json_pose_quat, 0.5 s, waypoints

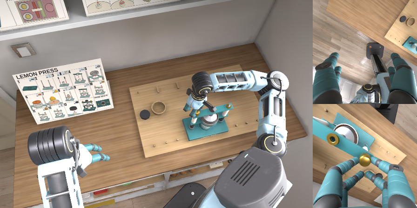R 393 -236 1091, 0 0 -100, -6 100 0, 21, tips 18 -18 131, 19 19 131, -19 9 128, -19 -9 128. L 412 261 1386, 0 0 -100, 0 -100 0, 112, tips 19 66 131, 19 -66 131, -19 -66 131, -19 66 131. Base. Camera 173 210 2047, 33 -32 -89, -69 -72 0
{"right": {"position": [0.393, -0.236, 1.091], "rotation": [0.001, 0.030, -1.000, -0.001], "gripper": 0.021, "thumb": [0.018, -0.018, 0.131], "index": [0.019, 0.019, 0.131], "middle": [-0.019, 0.009, 0.128], "ring": [-0.019, -0.009, 0.128]}, "left": {"position": [0.412, 0.261, 1.386], "rotation": [0.000, 1.000, 0.000, 0.000], "gripper": 0.112, "thumb": [0.019, 0.066, 0.131], "index": [0.019, -0.066, 0.131], "middle": [-0.019, -0.066, 0.131], "ring": [-0.019, 0.066, 0.131]}, "base": [0.000, 0.000, 0.000]}

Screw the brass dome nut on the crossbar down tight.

{"right": {"position": [0.392, -0.233, 1.091], "rotation": [0.002, 0.094, -0.996, -0.001], "gripper": 0.033, "thumb": [0.018, -0.026, 0.131], "index": [0.019, 0.026, 0.131], "middle": [-0.019, 0.018, 0.130], "ring": [-0.019, -0.018, 0.130]}}
